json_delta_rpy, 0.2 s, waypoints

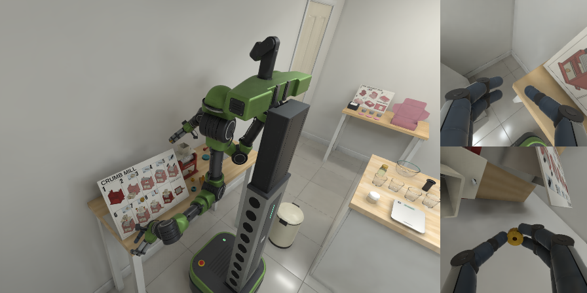R 465 135 273, 30 75 -58, -60 63 50, 16, tips 0 -17 145, 12 15 146, -12 17 146. L 170 592 46, 41 50 -77, 78 -63 0, 32, tips 0 25 145, 12 -24 146, -12 -24 147. Base. Camera -421 886 981, 49 -69 -53, -76 -64 11

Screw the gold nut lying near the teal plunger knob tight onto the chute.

{"right": {"position": {"x": -7.4, "y": 2.4, "z": -7.7}, "rotation": {"roll": -7.4, "pitch": -2.5, "yaw": 8.2}, "grip": 0.01, "thumb": {"thumb_x": 0.0, "thumb_y": 7.6, "thumb_z": -2.6}, "index": {"index_x": 0.0, "index_y": -4.7, "index_z": -1.7}, "middle": {"middle_x": 0.0, "middle_y": -7.7, "middle_z": -2.8}}, "left": {"position": {"x": 0.0, "y": -0.2, "z": 0.1}, "rotation": {"roll": 0.1, "pitch": 0.0, "yaw": 0.0}, "grip": 0.25, "thumb": {"thumb_x": 0.0, "thumb_y": -0.2, "thumb_z": -0.1}, "index": {"index_x": 0.0, "index_y": -0.5, "index_z": -0.1}, "middle": {"middle_x": 0.0, "middle_y": 0.3, "middle_z": 0.0}}}
